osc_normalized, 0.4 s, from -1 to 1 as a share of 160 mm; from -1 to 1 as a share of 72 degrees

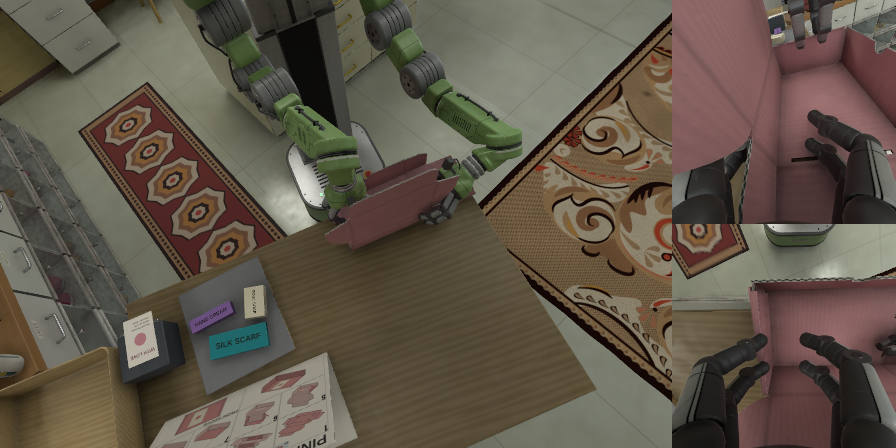R 602 -94 965, 0 -1 -100, -1 100 -1, 35, tips 19 -25 146, 18 25 146, -18 26 147, -18 -26 147. L 657 81 918, 12 -91 -41, -96 -1 -27, 52, tips 18 34 147, 18 -34 147, -18 -34 147, -18 34 146. Base. Camera 966 -161 1771, -39 3 -92, 37 92 -13

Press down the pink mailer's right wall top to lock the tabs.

[-0.002, 0.004, -0.038, 0.000, 0.000, 0.000, 0.42, -0.003, -0.004, 0.006, 0.000, 0.000, 0.000, 0.000, 0.000, 0.000, 0.000, -0.007, -0.002, -0.005, 0.000, 0.004, 0.000, 0.000, 0.000, 0.20, 0.000, 0.000, 0.000, 0.000, 0.000, 0.000, 0.000, 0.000, 0.000, 0.000, 0.000, 0.000, 0.000, 0.000, 0.000]
